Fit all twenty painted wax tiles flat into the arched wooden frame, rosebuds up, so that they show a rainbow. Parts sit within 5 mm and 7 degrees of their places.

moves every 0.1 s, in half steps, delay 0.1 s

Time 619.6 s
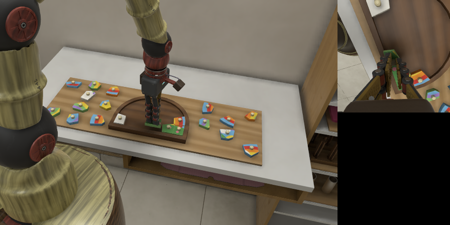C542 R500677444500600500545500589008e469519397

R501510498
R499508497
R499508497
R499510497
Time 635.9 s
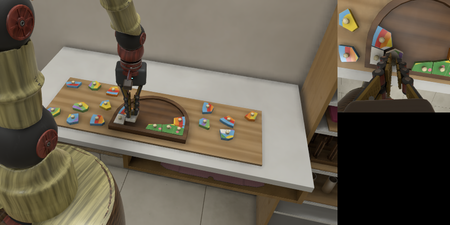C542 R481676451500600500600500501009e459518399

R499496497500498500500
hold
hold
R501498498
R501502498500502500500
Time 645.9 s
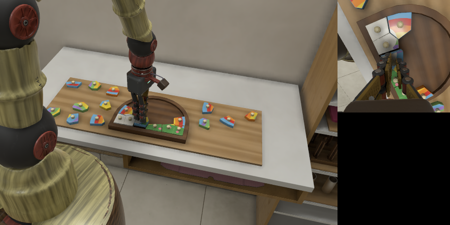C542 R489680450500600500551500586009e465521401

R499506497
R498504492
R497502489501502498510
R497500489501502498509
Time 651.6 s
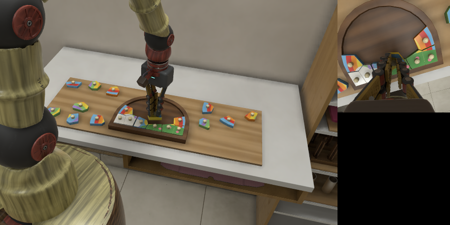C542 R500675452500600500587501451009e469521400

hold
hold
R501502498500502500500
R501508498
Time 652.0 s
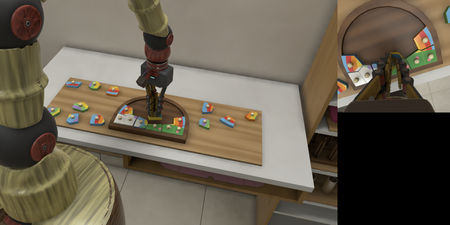C542 R500675452500600500587500451009e469521400

R499510497500502500500
R499508497500504500500
R499508497
R499510497
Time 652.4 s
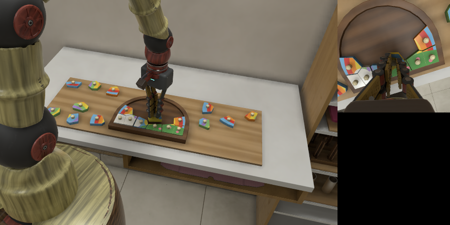C542 R500677452500600500586500449009e470522401

R499510497
R500508500
R500508500
R498506496
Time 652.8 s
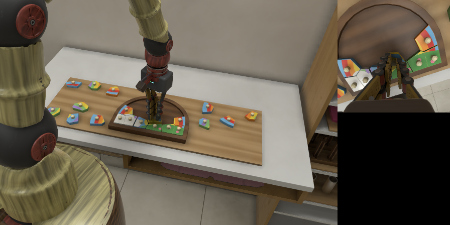C542 R500680452500600500586500449009e471523402

R496504491500500500510
R496500491500500500509
hold
hold
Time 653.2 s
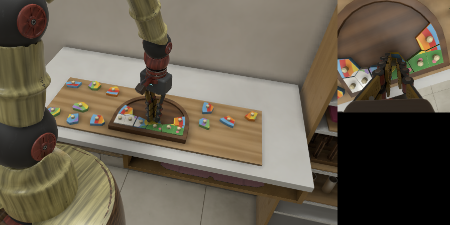C542 R500682451500600500586500449009e471524403

hold
hold
hold
hold
R499478497
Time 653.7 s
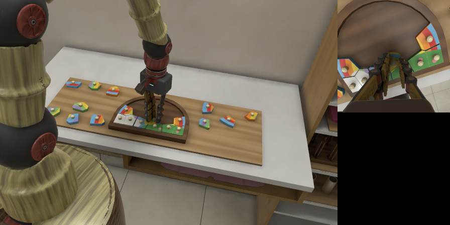C542 R500682451500600500586500449018e471524403

R494458499500500500509
R466454502
R431466505500502500500
R404480507500504500500
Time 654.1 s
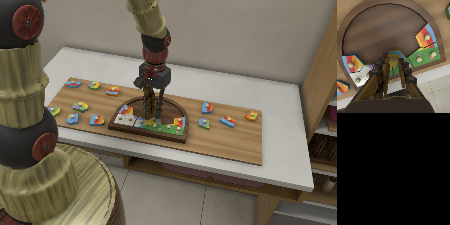C542 R497675452500600500586500449018e467520399

R393488509
R389496509499504502500
R390498510
R390500510501504503500
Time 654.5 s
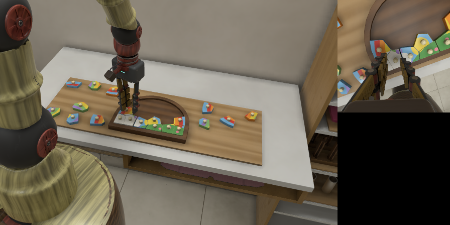C542 R476673454501600500585499447027e456517398

R389498509501504503500
R389498509501504503500
R388498511501504503500
R389498512501504503500
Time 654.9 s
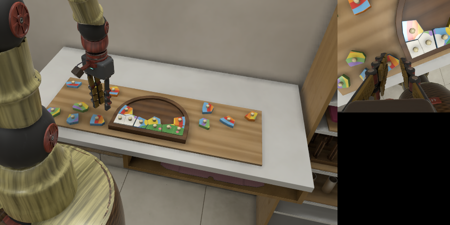C542 R452673457501600500583499444027e445516399

R390498510501504503500
R390500510501504503500
R390504510501504503500
R400512509
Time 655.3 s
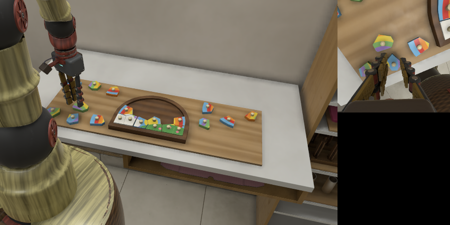C542 R429673459502600500581498442027e434517401

R416520507501504503500
R441522504
R466520502501504503500
R487512499
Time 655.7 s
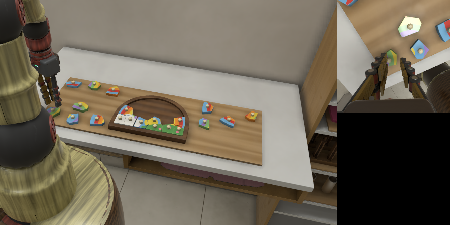C542 R411677461502600500580498440027e425521405

R497504498
R499498497501500503500
hold
R501496498
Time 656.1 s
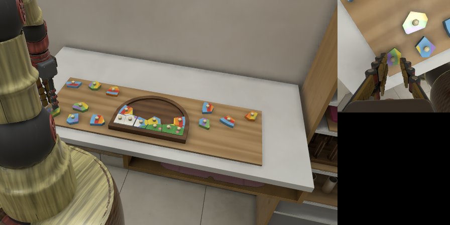C542 R409679461501600500579499439027e424522406

R501500498
R501514498
R501530498502500501473
R501528498
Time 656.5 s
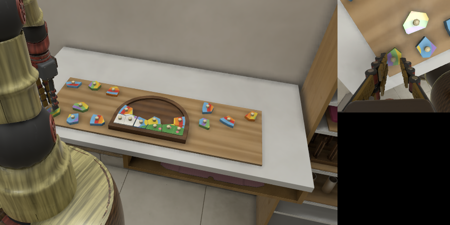C542 R409681461500600500579500439027e424523407

R500516496
R500502496500500500500
hold
hold
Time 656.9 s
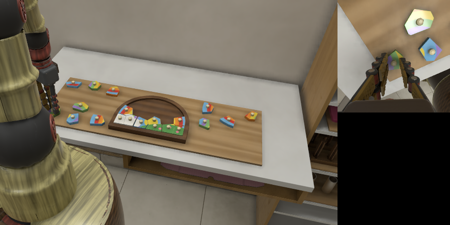C542 R409685461500600500579500439022e423525410

hold
hold
hold
R501468498
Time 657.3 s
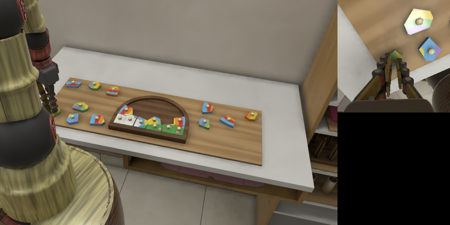C542 R409685461500600500579500439009e423525410

R507440497
R538426495500492500500
R575436492500484500500
R606458492500480500500
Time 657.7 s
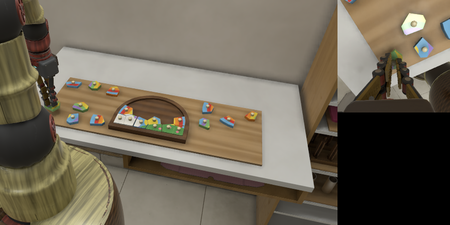C542 R411676461500600501581500441009e426520404

R621482490498480499500
R628496487498480499500
R628496490499480497500
R629496488500480496500
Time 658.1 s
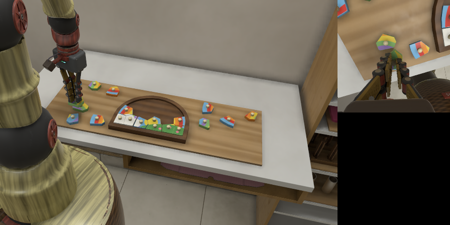C542 R435670460498600500588502453008e438516399

R629498486500480496500
R629498486499480497500
R629498488499480497500
R629498488499480497500
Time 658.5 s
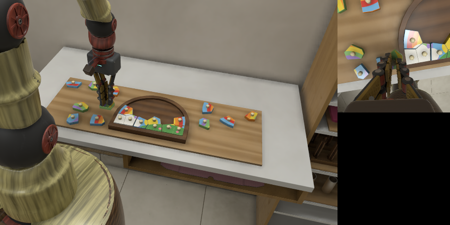C542 R462670458499600501594501466008e450516398

R628500490499480497500
R629502488499480497500
R627504489499480497500
R612508489500480496500
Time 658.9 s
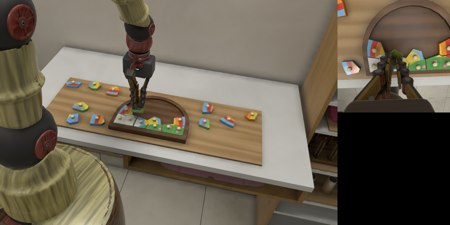C542 R489671456498600500598502480008e463518399

R591514490500480496500
R563518494499480497500
R538518495501480498500
R518512497
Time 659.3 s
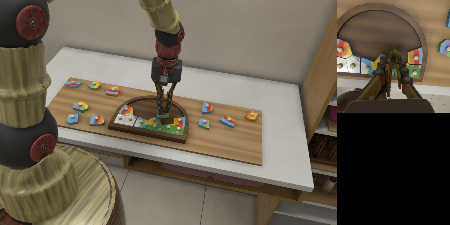C542 R509674454499600500600501495008e473522400

R507504497501496498500
hold
hold
R498496499
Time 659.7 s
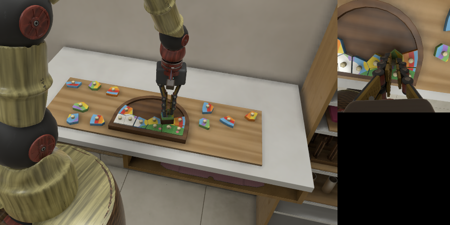C542 R511676454500600501600500500008e475523401

hold
hold
R498496499
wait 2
R499498497
hold
R499500497
R499504497500502500500
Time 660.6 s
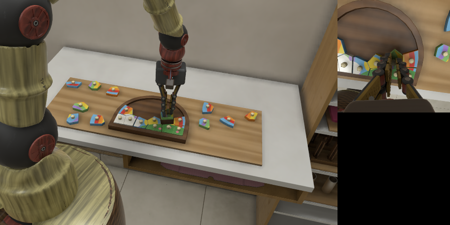C542 R511675454500600501600500500008e475523401

R499508497500504500500
R499508497500504500500
R499508497
R499508497500502500500
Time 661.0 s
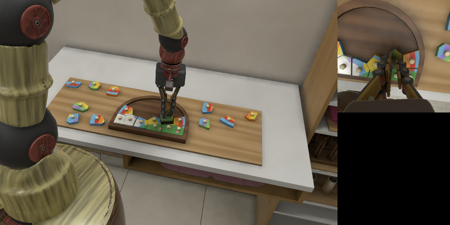C542 R511677454500600500600500498008e475524402

R499508497
R501508498
R499510497
R499510497
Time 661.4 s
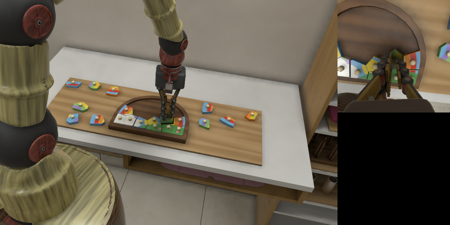C542 R511680454500600500600500497008e476526403

R499506494
R499500490
R499498490500500500510
R500498493
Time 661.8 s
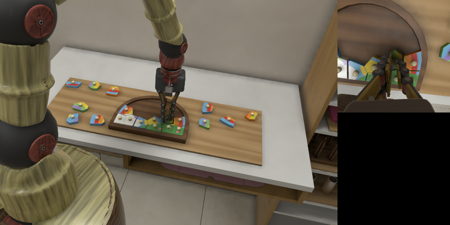C542 R511682453500600500600500497008e477526404

hold
hold
hold
hold
